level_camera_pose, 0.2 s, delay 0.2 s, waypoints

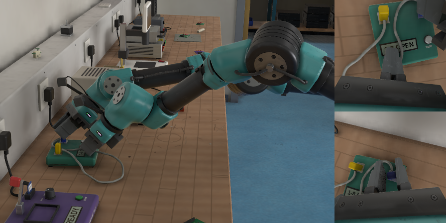R -280 557 1420, -72 63 -28, -37 0 93, 21. L -193 571 1338, -61 76 21, 32 0 95, 0. Camera 623, 1 33 94, 100 -3 0
R430639605428563472463500593021 L452643584439576521532500595000

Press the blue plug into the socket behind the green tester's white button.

R430637605428564472463500593031 L454635583438576520531500595016
